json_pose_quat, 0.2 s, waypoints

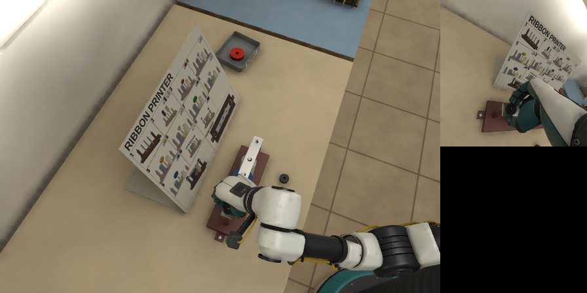R 657 -241 129, 0 0 -100, 72 -69 0, 26, tips 11 25 124, 21 67 125, 4 66 125, -12 62 122, -28 65 109. Base. Camera 705 56 977, -2 -48 -88, -100 -3 5
{"arm": {"position": [0.657, -0.241, 0.129], "rotation": [0.000, -0.920, -0.391, 0.000], "gripper": 0.026, "thumb": [0.011, 0.025, 0.124], "index": [0.021, 0.067, 0.125], "middle": [0.004, 0.066, 0.125], "ring": [-0.012, 0.062, 0.122], "little": [-0.028, 0.065, 0.109]}, "base": [0.000, 0.000, 0.000]}

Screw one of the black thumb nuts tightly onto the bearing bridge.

{"arm": {"position": [0.651, -0.243, 0.144], "rotation": [0.001, -0.915, -0.403, 0.000], "gripper": 0.046, "thumb": [0.014, 0.015, 0.124], "index": [0.021, 0.076, 0.125], "middle": [0.004, 0.076, 0.125], "ring": [-0.012, 0.075, 0.122], "little": [-0.028, 0.078, 0.109]}}
